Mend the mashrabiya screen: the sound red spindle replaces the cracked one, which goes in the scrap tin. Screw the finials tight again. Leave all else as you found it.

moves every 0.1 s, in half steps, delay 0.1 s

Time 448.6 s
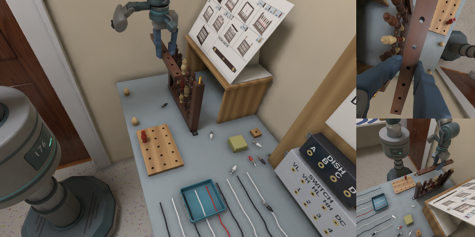C548 R485611427500600500406500466032e414501384

R462594513
R462594513
R462594513
R460596514
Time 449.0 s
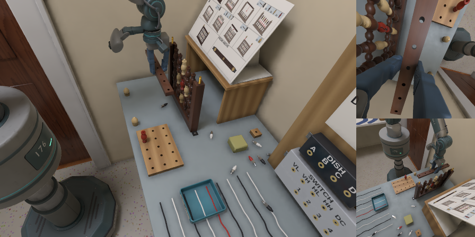C548 R477632430500600500406500467032e417507390

R463596515
R467596514
R473598509
R482598503
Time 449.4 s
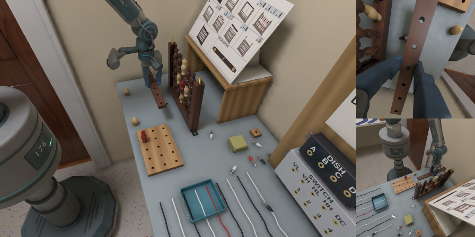C548 R470653434500600500406500466032e422518397

R490586502
R496570500
R497546499
R499526498
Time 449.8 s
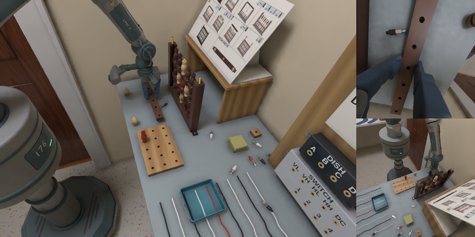C548 R469671435500600500406500466032e426529402

R499508498
hold
hold
hold
hold
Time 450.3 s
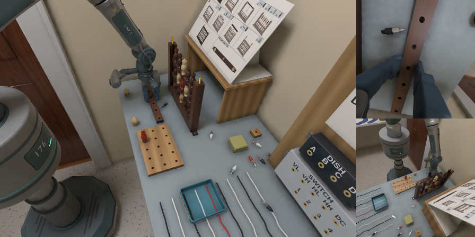C548 R469673435500600500406500466032e427529402

R497500497500500500511
hold
R497498497
R497496497
R495482498
R494462496
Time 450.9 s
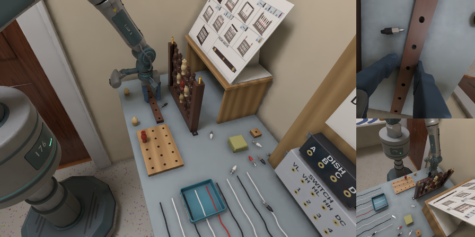C548 R469673434500600500406500466043e426528402

R496430495
R500408496
R514394492
R526392485
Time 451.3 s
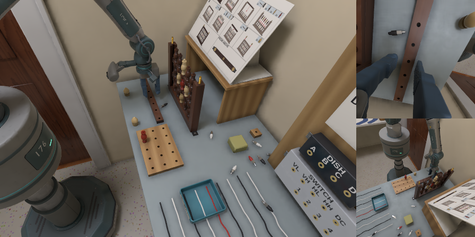C548 R469658434500600501406500466043e421517397

R537394480
R542396481
R542396481
R540396481
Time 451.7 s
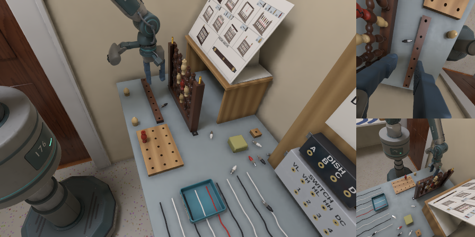C548 R476636430500600501406500466043e417507389

R539396479
R542396481497500499492
R550400479
R559410480500500500500
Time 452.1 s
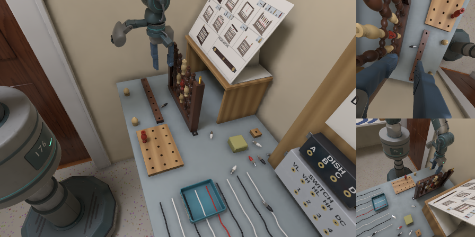C548 R484617427500600500406500466042e415502384

R577438481
R587466486
R573488489
R549496493
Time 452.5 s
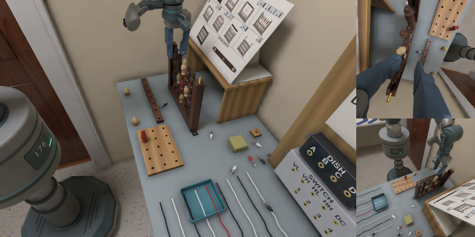C548 R502603424499600500406499466035e423508382

R522498495
hold
hold
hold
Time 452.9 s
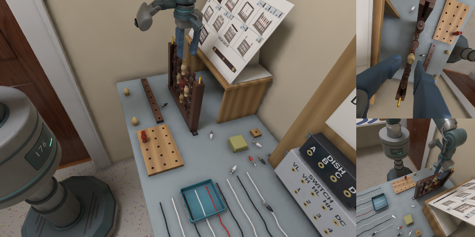C548 R506603423500600500406500466035e425511382

hold
hold
R497512497
R497526497
R497544499
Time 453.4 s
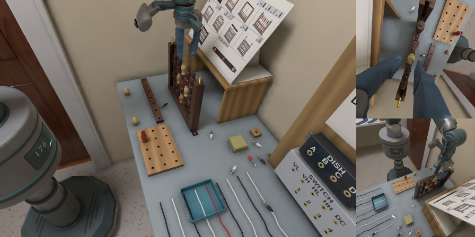C548 R506605423500600500406500466035e425511382

R497556499
R497564497
R497562497
R498560496
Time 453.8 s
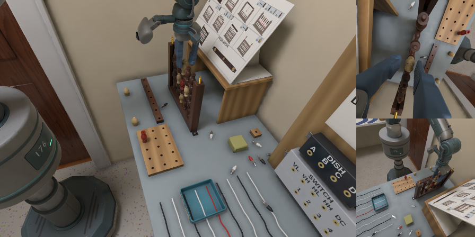C548 R506618423500600500406500466035e428516384

R499554498
R502540499
R503524501
R502510499
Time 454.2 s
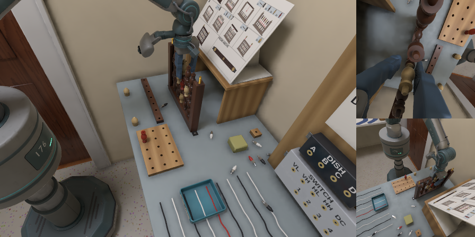C548 R507628423500600500406500466035e431520385

R499500498
hold
R499498498500502500466
hold
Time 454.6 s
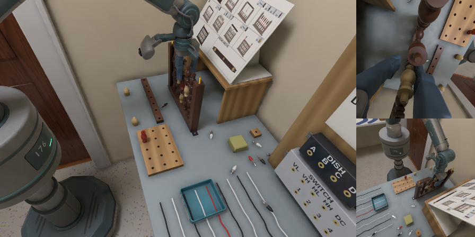C548 R507629423500600500406500466035e431521385

hold
hold
hold
hold
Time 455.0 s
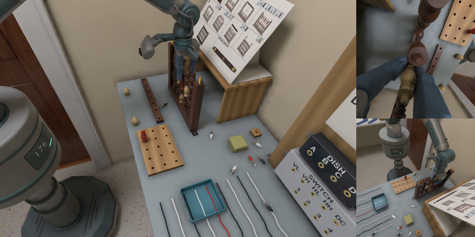C548 R507629423500600500406500467023e431521385

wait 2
R499484498
R498466496
R499438498
R499416498
R499406498
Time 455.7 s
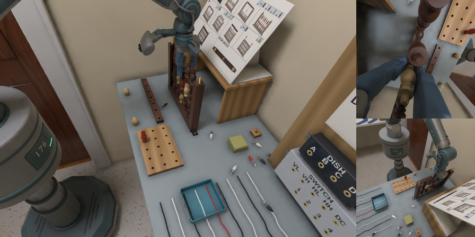C548 R507621423499600500406499467023e429517384

R499410498
R499430498
R499452498
R499476498
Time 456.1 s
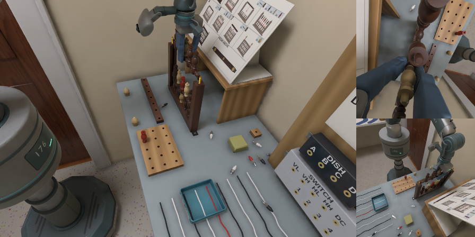C548 R507605423500600500406500467023e426512382

R499488498
R497496497
R497496497
hold
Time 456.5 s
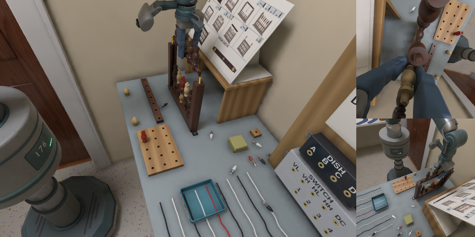C548 R507604423500600500406500467023e426512382

hold
R487496499
R471496499
R451496501
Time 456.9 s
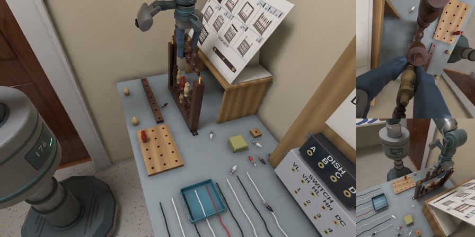C548 R505604424500600500406500467023e424510382

R434500502
R424510504
R424522504
R431538505
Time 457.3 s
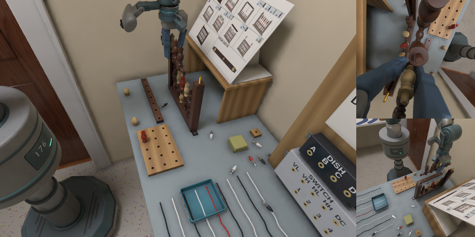C548 R491606425501600500406501467023e415501382

R441552505
R448560504
R452562505
R452564505
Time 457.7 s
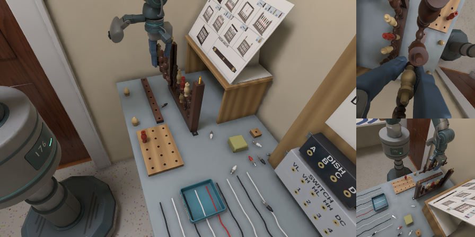C548 R480619426500600500406500467023e413501384

R452564505
R452564505
R452564505
R452564505
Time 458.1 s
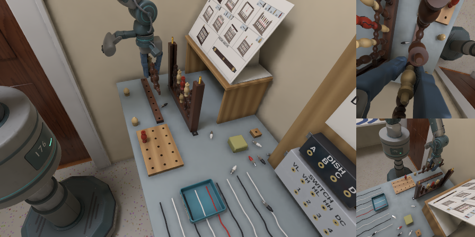C548 R470634428500600500406500467023e414503388

R451564503
R452564505
R454564504
R460568503
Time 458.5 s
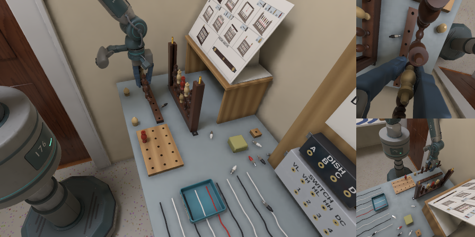C548 R461648429500600500406500467023e415508393

R465570504
R475574502
R482574499
R491568499
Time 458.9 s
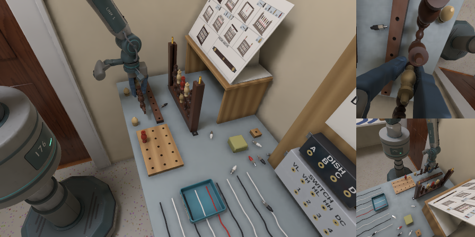C548 R455664430500600500406499467023e419517400

R497556499
R499538498499500498500
R499520498
R497506499
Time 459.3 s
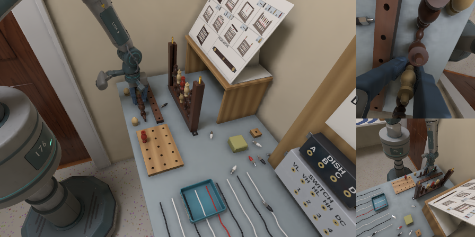C548 R455673430500600499406500467023e422524403

hold
hold
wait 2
R497502497500500500511
R497500497
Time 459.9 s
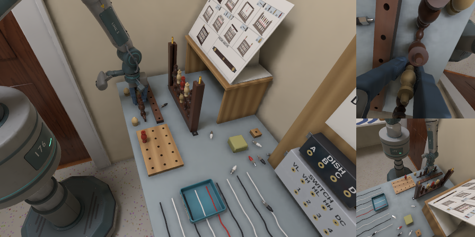C548 R455673430500600500406500467023e422524403

R497498497
R497496497
R494484496
R492464497
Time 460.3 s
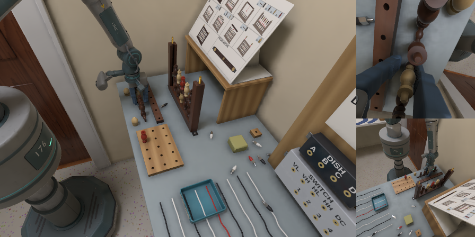C548 R455673430500600500406500467034e422523402

R494432496
R497406497
R501390497
R505390496
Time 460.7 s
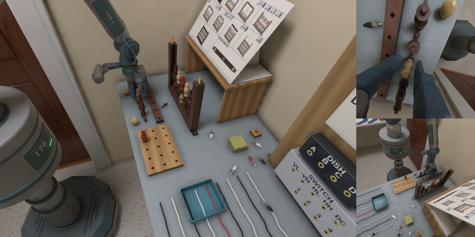C548 R454658430501600500406501467034e415510397

R527404487
R553418476
R575430467
R585434465
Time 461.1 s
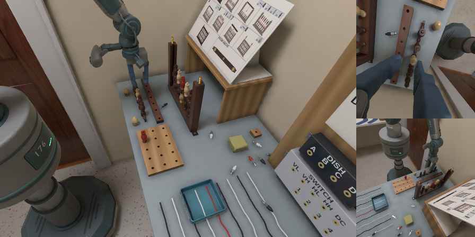C548 R460641427500600500406500467034e412503390

R587436464
R588442468
R594454481500498500500
R602468495
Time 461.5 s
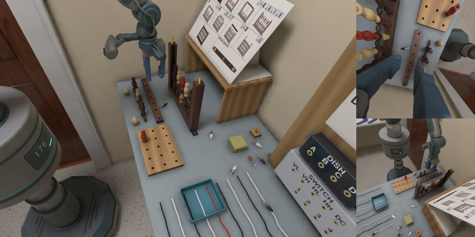C548 R481627420500600500406500467034e418504382

R603482509
R598494516
R575498514
R547498509
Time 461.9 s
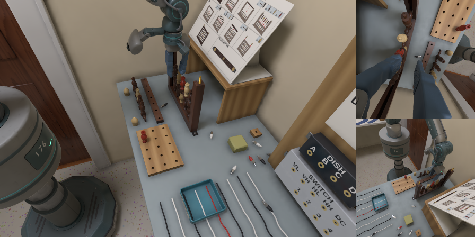C548 R502624422499600500406499466034e428516384

R521496504
hold
hold
hold
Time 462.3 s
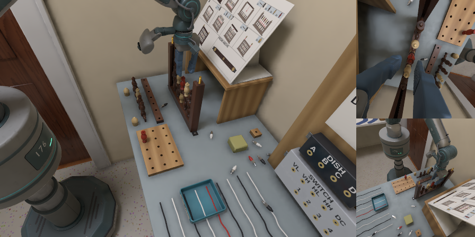C548 R506624423499600500406499466034e430518384

hold
R497510499
R497524499
R497542499
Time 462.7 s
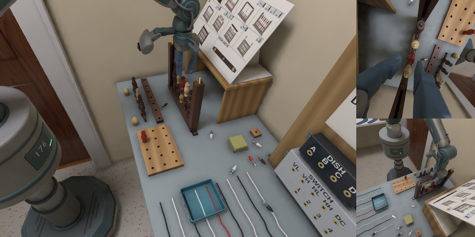C548 R506625423500600500406500466034e430519385

R497552499
R497556499
R499552498
R502538499
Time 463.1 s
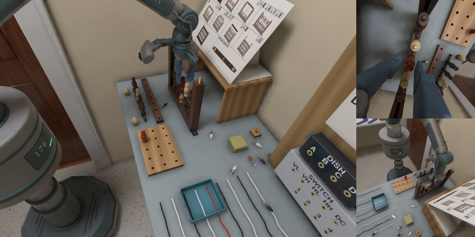C548 R506637423499600500406499466034e433525386

R504522498
R502508499
hold
hold
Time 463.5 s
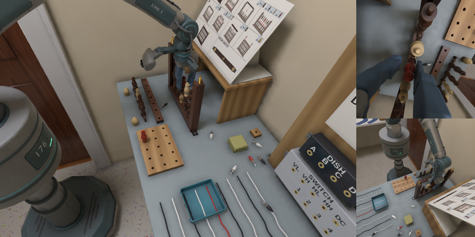C548 R507641424500600500406500466034e435527387

R499496498500500500466
hold
hold
R497498497
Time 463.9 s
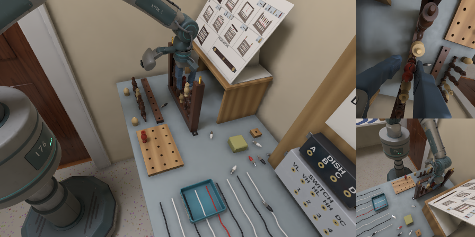C548 R507641424500600500406500466023e435527387

hold
hold
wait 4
R499482498
R497466497
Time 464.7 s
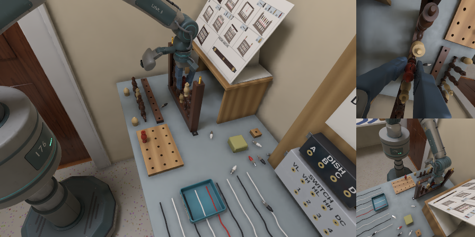C548 R507641423500600500406500466022e434527387

R484454492
R466456481
R439470469
R418488454
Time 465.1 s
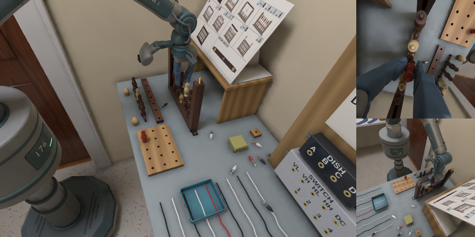C548 R503633421500600500406500466022e429517384

R417500435497500499500
R436504418493500499500
R475506402483500496500
R512508393474502494500
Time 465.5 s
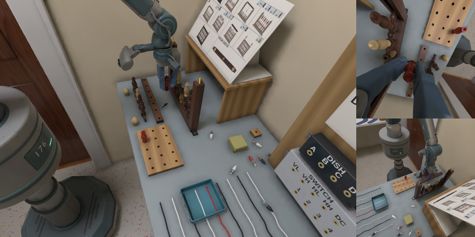C548 R488634407502600497406501466022e422506378

R534510389468500491500
R539512386468500490500
R541512385467500488500
R541512385466500486500
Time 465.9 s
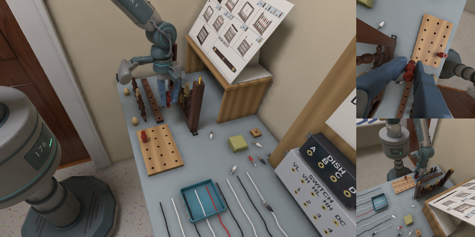C548 R495637384508597477406499466022e426508374

R542514387467500488500
R543516389467500488500
R545518390467500488500
R545522390466500486500
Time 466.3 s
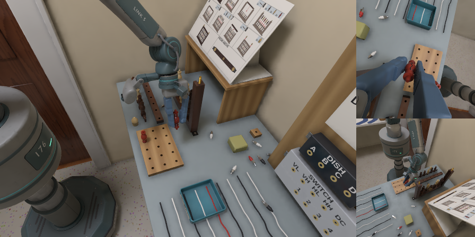C548 R504640362515589456406499466022e433514370

R545524390466500486500
R545524395469498487500
R544526397474500489500
R543526404479500491500
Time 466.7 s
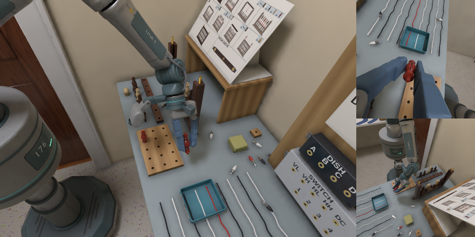C548 R513646340522576438406499466022e441525365

R532520426486500493500
R521510450
R510502476
hold
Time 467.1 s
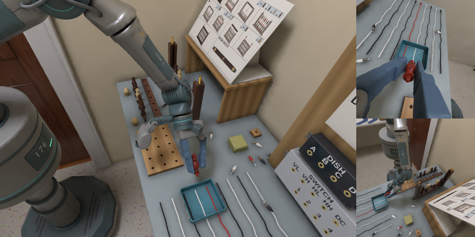C548 R519650326524570433406500467022e445530360

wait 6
R498498501
hold
hold
hold
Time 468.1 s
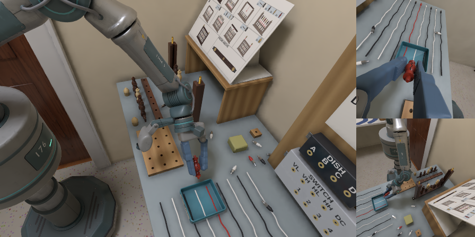C548 R519650326524570432406500467022e445531360

R502504490
R506514478
R511528459
R514540444
R517550441
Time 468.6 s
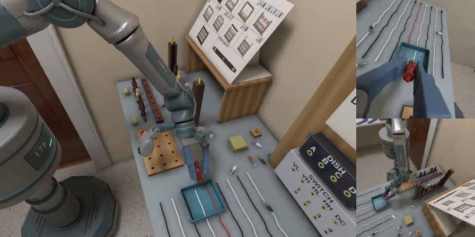C548 R521655320524570432406500467022e448536356

R516552446
R513544458
R509536470
R505526485
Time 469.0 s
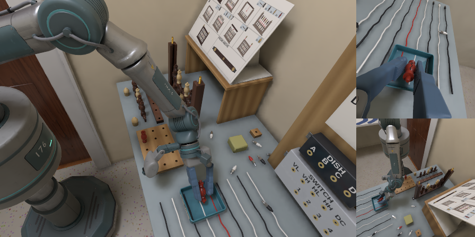C548 R525665310524570432406500467022e451545350

R498518496
R498506501
hold
hold
